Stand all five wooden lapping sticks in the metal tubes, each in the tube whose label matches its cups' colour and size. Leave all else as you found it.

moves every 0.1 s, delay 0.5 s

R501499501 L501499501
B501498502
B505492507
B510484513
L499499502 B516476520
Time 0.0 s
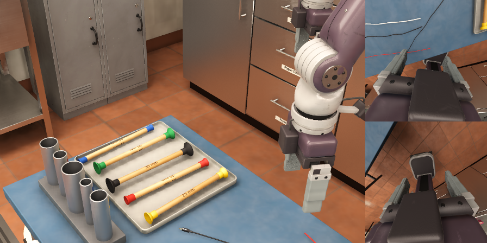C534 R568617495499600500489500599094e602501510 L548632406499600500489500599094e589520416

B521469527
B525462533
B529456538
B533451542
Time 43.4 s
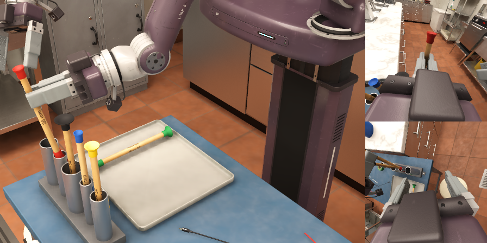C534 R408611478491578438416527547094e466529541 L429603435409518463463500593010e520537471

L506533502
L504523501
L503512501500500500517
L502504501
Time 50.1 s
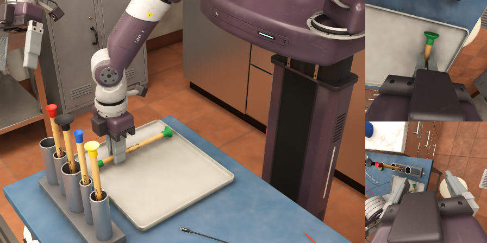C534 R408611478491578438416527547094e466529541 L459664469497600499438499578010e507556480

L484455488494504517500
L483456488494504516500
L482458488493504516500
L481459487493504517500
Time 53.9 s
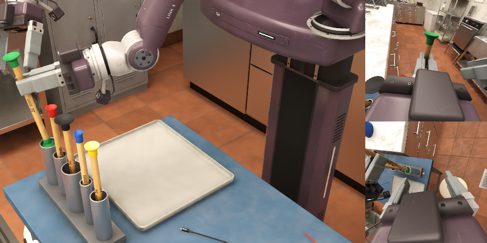C534 R408611478491578438416527547094e466529541 L422603446406514470470500595010e517541475

L504523501
L503512501500500500516
L502505500
hold
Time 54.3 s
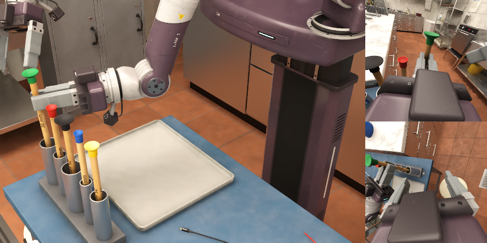C534 R408611478490578438416527547094e466529541 L427616447405501470470500595010e513557474

L501499500
hold
hold
hold
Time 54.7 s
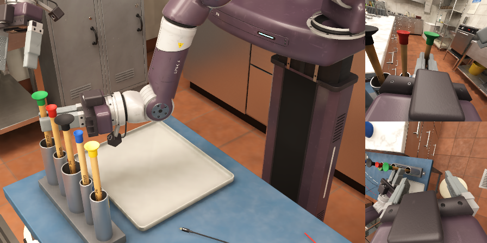C534 R408611478490578438416527547094e466528541 L428625447405499470470500595026e512564474

L513499504
Re499503499 L525498507500500500503e501491500
L536493511
L542488513500500501530
L546484515
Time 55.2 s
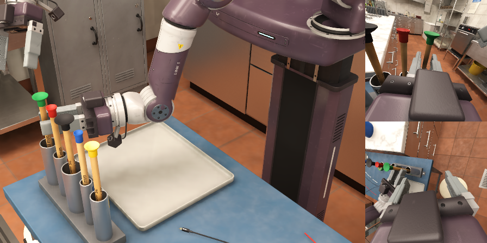C534 R408611478491578438416527547094e466529541 L428625447405499470470500595026e512564474

L545483514499500501535
L537485511
L527488508
L514493504
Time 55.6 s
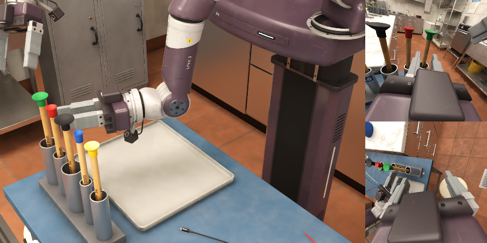C534 R408611478491578438416527547094e466529541 L441623452405500470470500595059e515557475

hold
L501499500
hold
hold
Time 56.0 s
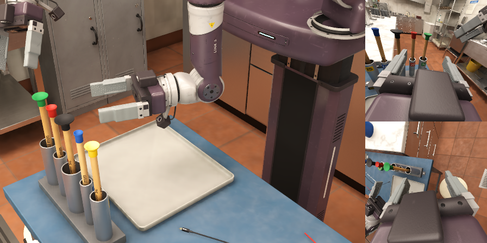C534 R408611478491578438416527547094e466529541 L456617457405500470470500595094e519550476

hold
hold
hold
hold
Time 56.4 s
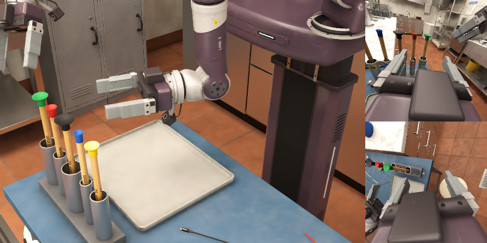C534 R408611478491578438416527547094e466529541 L457617457405499470470500595094e519550476

hold
hold
hold
hold
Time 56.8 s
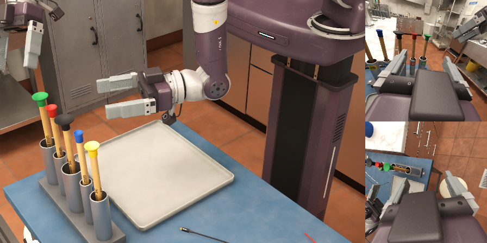C534 R408611478491578438416527547094e466529541 L457617457405499470470500595094e519550476

hold
hold
hold
hold
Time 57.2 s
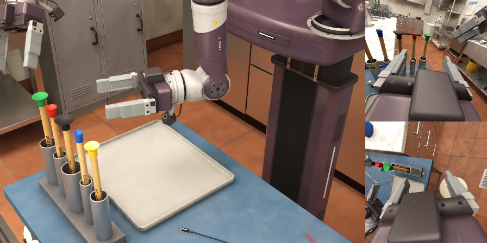C534 R408611478491578438416527547094e466529541 L457617457405499470470500595094e519550476

done
